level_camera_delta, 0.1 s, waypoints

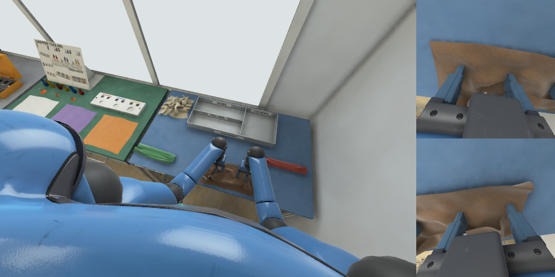R 209 878 270, -5 98 -17, 96 0 -29, 74. L 42 879 321, -5 98 -17, 96 0 -29, 74. Base. Camera 896, 0 86 51, 100 0 0

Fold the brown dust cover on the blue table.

R500502500 L500502499500500500500 B501500500
